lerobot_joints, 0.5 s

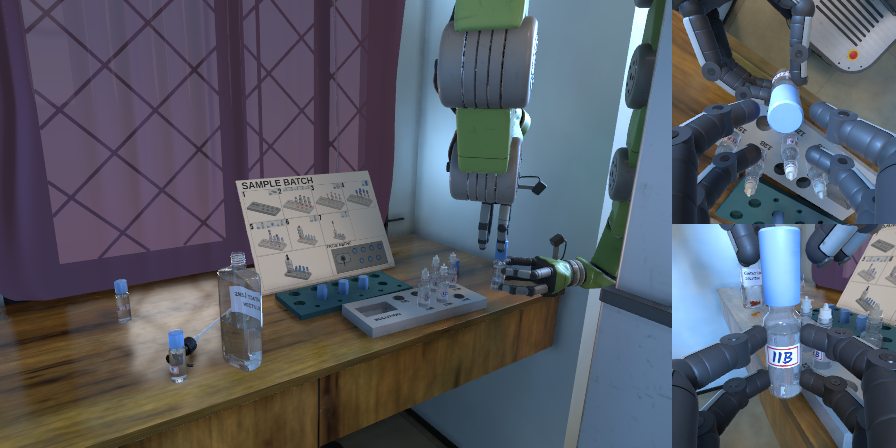R joints 52 -12 18 39 124 -145 8, 296 -125 850, 35 94 0, 94 -35 0, 20, tips 18 -18 146, 18 18 146, -18 18 146, -18 -17 146. L joints -52 -8 34 83 128 138 127, 313 -106 928, 0 0 -100, -60 80 0, 34, tips 18 25 147, 18 -25 147, -18 -25 147, -18 25 147. Torso joints 836. Base. Camera -347 646 1206, 85 -47 -25, -48 -88 1
{"right_j1.pos": 51.7, "right_j2.pos": -11.8, "right_j3.pos": 17.6, "right_j4.pos": 38.5, "right_j5.pos": 124.3, "right_j6.pos": -145.0, "right_j7.pos": 7.8, "right_grip.pos": 16, "right_thumb_x.pos": 18.4, "right_thumb_y.pos": -17.7, "right_thumb_z.pos": 145.7, "right_index_x.pos": 18.4, "right_index_y.pos": 18.0, "right_index_z.pos": 146.3, "right_middle_x.pos": -18.4, "right_middle_y.pos": 18.2, "right_middle_z.pos": 145.9, "right_ring_x.pos": -18.4, "right_ring_y.pos": -17.5, "right_ring_z.pos": 146.2, "left_j1.pos": -52.3, "left_j2.pos": -8.2, "left_j3.pos": 33.6, "left_j4.pos": 82.7, "left_j5.pos": 127.6, "left_j6.pos": 138.2, "left_j7.pos": 127.0, "left_grip.pos": 27, "left_thumb_x.pos": 18.3, "left_thumb_y.pos": 24.9, "left_thumb_z.pos": 146.6, "left_index_x.pos": 18.4, "left_index_y.pos": -24.8, "left_index_z.pos": 146.8, "left_middle_x.pos": -18.4, "left_middle_y.pos": -24.7, "left_middle_z.pos": 146.8, "left_ring_x.pos": -18.4, "left_ring_y.pos": 24.8, "left_ring_z.pos": 146.6, "t1.pos": 836.2, "forward.pos": 0.0, "left.pos": 0.0, "turn_left.pos": 0.0}

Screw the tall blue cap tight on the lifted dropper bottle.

{"right_j1.pos": 51.7, "right_j2.pos": -11.8, "right_j3.pos": 17.6, "right_j4.pos": 38.6, "right_j5.pos": 124.4, "right_j6.pos": -145.0, "right_j7.pos": 7.8, "right_grip.pos": 4, "right_thumb_x.pos": 18.4, "right_thumb_y.pos": -3.7, "right_thumb_z.pos": 139.5, "right_index_x.pos": 18.4, "right_index_y.pos": -4.6, "right_index_z.pos": 136.7, "right_middle_x.pos": -18.4, "right_middle_y.pos": -2.7, "right_middle_z.pos": 136.7, "right_ring_x.pos": -18.4, "right_ring_y.pos": 4.6, "right_ring_z.pos": 137.2, "left_j1.pos": -52.4, "left_j2.pos": -8.2, "left_j3.pos": 32.3, "left_j4.pos": 84.4, "left_j5.pos": 127.0, "left_j6.pos": 139.1, "left_j7.pos": 136.9, "left_grip.pos": 26, "left_thumb_x.pos": 18.3, "left_thumb_y.pos": 25.7, "left_thumb_z.pos": 146.4, "left_index_x.pos": 18.4, "left_index_y.pos": -23.8, "left_index_z.pos": 146.8, "left_middle_x.pos": -18.4, "left_middle_y.pos": -23.7, "left_middle_z.pos": 146.8, "left_ring_x.pos": -18.4, "left_ring_y.pos": 24.3, "left_ring_z.pos": 146.2, "t1.pos": 836.2, "forward.pos": 0.1, "left.pos": -0.1, "turn_left.pos": 0.0}
